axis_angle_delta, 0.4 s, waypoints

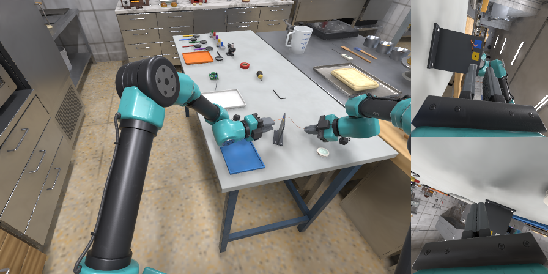R 781 -209 48, 34 71 -61, -87 -1 -49, 0. L 705 -38 101, 58 -82 -1, 3 1 100, 16. Camera 48 24 625, 68 21 -70, 29 -96 0

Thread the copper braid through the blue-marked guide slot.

right position: 0.1 0.1 0.0; gripper: 2.0
left position: 0.0 -0.1 0.1; rotation: -0.62 -0.79 -0.06 0.1
